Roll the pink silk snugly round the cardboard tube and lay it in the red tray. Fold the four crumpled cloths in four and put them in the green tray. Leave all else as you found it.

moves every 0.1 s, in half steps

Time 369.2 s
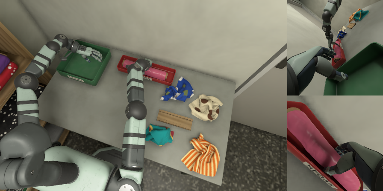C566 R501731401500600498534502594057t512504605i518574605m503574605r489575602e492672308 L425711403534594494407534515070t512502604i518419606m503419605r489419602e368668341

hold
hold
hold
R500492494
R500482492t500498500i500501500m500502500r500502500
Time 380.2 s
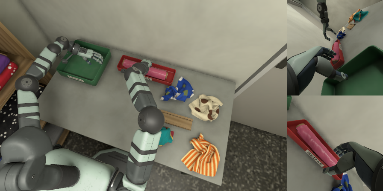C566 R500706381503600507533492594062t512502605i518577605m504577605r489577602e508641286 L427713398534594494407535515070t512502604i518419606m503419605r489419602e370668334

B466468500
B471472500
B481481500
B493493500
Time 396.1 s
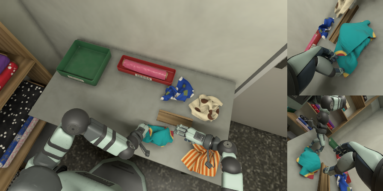C566 R543703290457587525424450543060t512503605i518576605m504575605r490576602e566666201 L499736300500600501453501412034t513484604i518438605m503438606r489437602e441643290

L498504500
hold
hold
hold
L497500497
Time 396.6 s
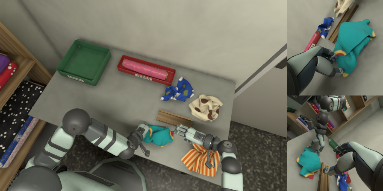C566 R543703290457587525424450543060t512503605i518576605m504575605r490576602e566666201 L499736300500600501453501412034t513484604i518438605m503438606r489437602e441644290

L497502497e502510507
L498504500
L498506500
L498506500
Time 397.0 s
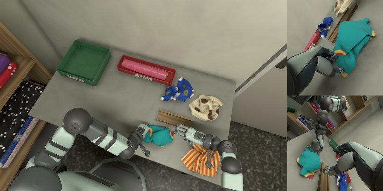C566 R543703290457587525424450543060t512503605i518576605m504575605r490576602e566666201 L500737300500600501453501412034t513484604i518438605m503438606r489437602e441645291

L497506497
hold
hold
L498506500
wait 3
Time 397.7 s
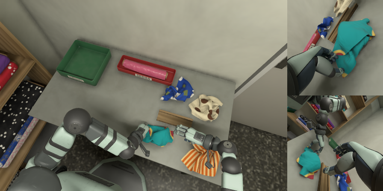C566 R543703290457587525424450543060t512503605i518576605m504575605r490576602e566666201 L500737300500600501453501412033t513484604i518438605m503438605r489437602e441645291

L496506499498500500500m501499500
L496504499498500501500
Lt500499501
L499504498
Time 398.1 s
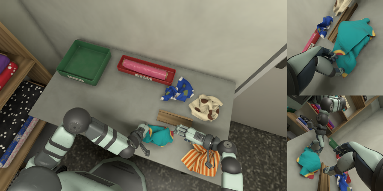C566 R543703290457587525424450543060t512503605i518576605m504575605r490576602e566666201 L499737300500600500453500412033t513484605i518438605m504438605r489437602e441645292

Lm500499500
hold
Lt500498500i500502500m499502500r500502500
hold
L496506499502500499500t500497499i500503500m500503500r500503500
L496504499t501495499m500501500r500505500
Lt501490498i500503499m500501499r500505500
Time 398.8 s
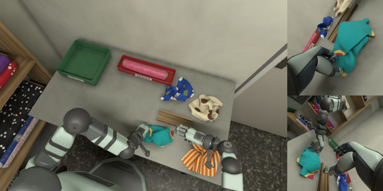C566 R543703290457587525424450543060t512503605i518576605m504575605r490576602e566666201 L499737299500600500453500412029t512482604i518441605m503440605r489441602e441645291

Lt501487497i500505499m500502499
L498504500502500499500t501489498i500505499r500502500
Lm500502500
L497502497t500496499i500503499m500502500r500502500
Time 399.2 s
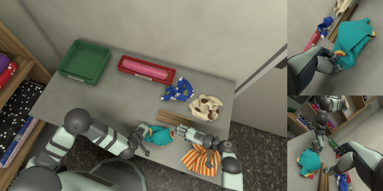C566 R543703290457587525424450543060t512503605i518576605m504575605r490576602e566666201 L500738300501600501453502412014t514470602i518445604m503442604r489444602e442645291

Lm500502500r500502500
L497502497t500497500i500503500m500502500r500503500
hold
Lm500502500
Lr500502500
